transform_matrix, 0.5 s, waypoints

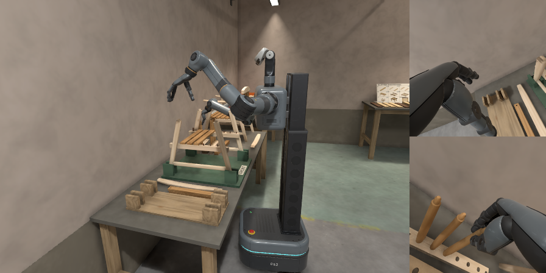R 585 -551 219, 4 0 -100, 98 -18 4, 6, tips 17 35 123, 24 56 125, 6 58 124, -13 52 121. L 530 294 549, 0 0 -100, -100 0 0, 96, tips 17 13 122, 29 -106 123, 6 -107 125, -18 -107 121. Base. Camera 201 1554 703, 16 -95 -27, -99 -16 -4
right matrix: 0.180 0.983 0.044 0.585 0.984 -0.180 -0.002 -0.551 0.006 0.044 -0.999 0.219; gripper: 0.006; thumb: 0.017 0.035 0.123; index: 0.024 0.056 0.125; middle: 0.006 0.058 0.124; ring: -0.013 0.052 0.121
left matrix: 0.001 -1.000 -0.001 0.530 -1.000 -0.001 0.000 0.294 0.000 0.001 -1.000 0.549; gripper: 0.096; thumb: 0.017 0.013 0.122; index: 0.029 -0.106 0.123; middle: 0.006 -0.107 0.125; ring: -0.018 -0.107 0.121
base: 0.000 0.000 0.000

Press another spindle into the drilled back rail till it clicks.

right matrix: 0.180 0.983 0.045 0.585 0.984 -0.180 -0.002 -0.551 0.006 0.044 -0.999 0.201; gripper: 0.000; thumb: 0.023 0.068 0.107; index: 0.022 0.032 0.114; middle: 0.006 0.045 0.118; ring: -0.013 0.050 0.121
